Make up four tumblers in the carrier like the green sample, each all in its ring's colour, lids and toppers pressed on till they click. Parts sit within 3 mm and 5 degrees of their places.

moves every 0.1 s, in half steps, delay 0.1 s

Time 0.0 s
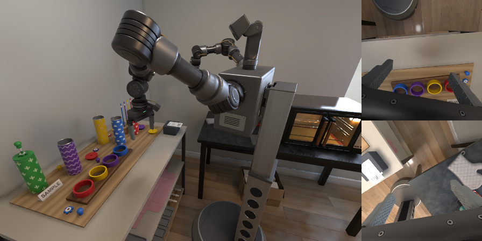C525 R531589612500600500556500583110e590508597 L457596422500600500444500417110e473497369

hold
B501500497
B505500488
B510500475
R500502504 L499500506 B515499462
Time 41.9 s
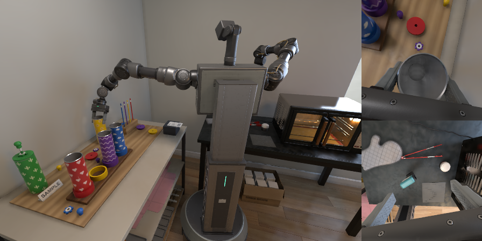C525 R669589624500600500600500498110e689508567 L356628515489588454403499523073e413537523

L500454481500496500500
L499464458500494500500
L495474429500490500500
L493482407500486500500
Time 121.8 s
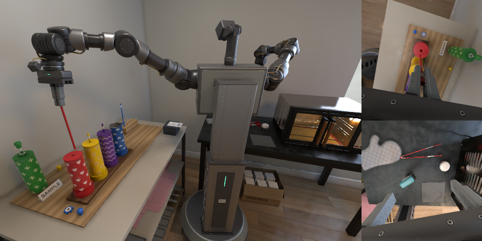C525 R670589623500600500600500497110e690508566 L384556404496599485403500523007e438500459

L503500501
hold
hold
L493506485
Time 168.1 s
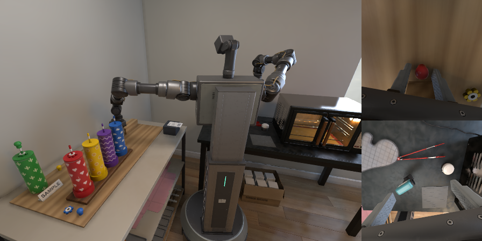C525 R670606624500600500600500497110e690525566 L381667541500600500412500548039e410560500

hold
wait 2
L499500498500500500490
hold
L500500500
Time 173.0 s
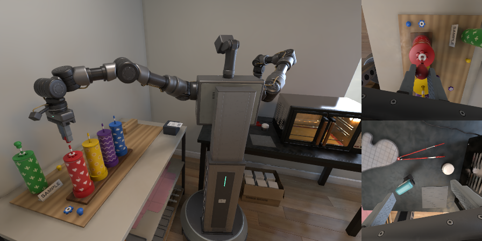C525 R670606624500600500600500497110e690525566 L382592401500600500412500548024e437529451

L500512500
L500512500
L501512502
L500512500
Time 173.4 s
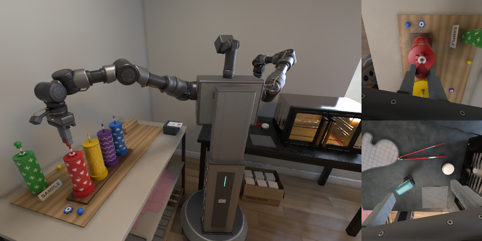C525 R670606624500600500600500497110e690525566 L382596401500600500412500548024e436530450

hold
hold
hold
hold
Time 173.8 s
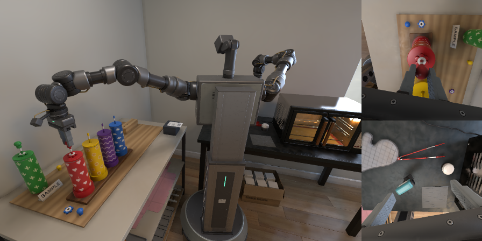C525 R670606624500600500600500497110e690525566 L382597401500600500412500548024e436531450

hold
L500506500
L500512500
L500516500
L502516499
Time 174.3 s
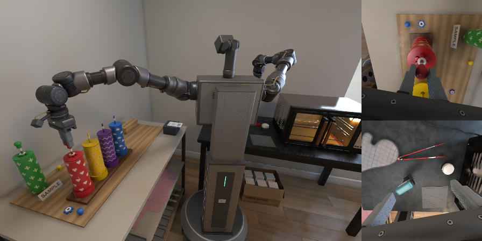C525 R670606624500600500600500497110e690525566 L382599401500600500412500548024e436531450

L500514500
hold
hold
hold
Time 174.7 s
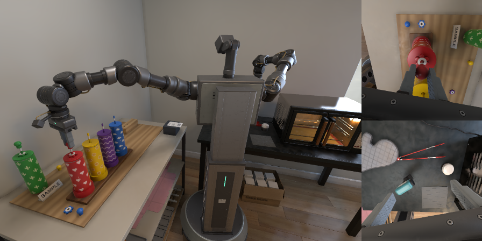C525 R670607624500600500600500497110e690525566 L382599401499600500412499547024e437531449

hold
L498508501
L498504501500500500513
hold
hold
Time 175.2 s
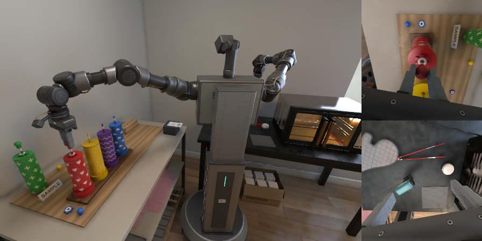C525 R670606624500600500600500497110e690525566 L382599401499600500412499547024e437531449

hold
L500494500
L501472502
L501450502500500500514
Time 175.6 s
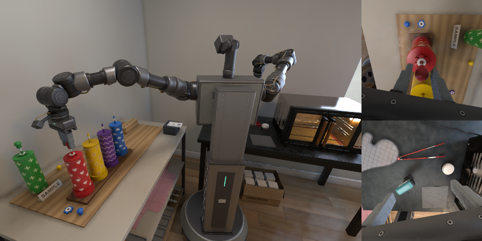C525 R670606624500600500600500497110e690525566 L382599401499600500412499547037e437531449

L499438517500498500500
L496440538502494499500e495470529
L489458569502488499500
L486486592504484500500
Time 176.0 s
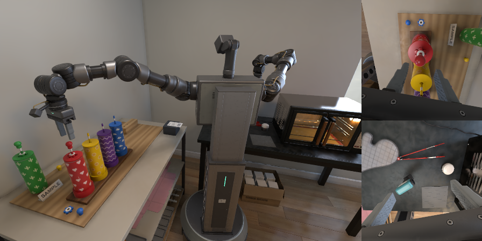C525 R670606624500600500600500497110e690525566 L382588405499600500411499546051e437526453

L484510608504482500500
L484524615504482500500
L486538611504484500500
L485546607506484498500
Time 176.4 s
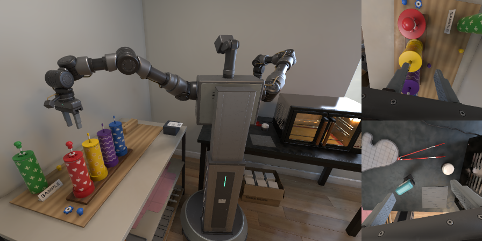C525 R670606624500600500600500497110e690525566 L378588426499600502406499534051e439518458

L485552607507482500500
L483554606506482501500
L484554608504484500500
L484552608504484500500
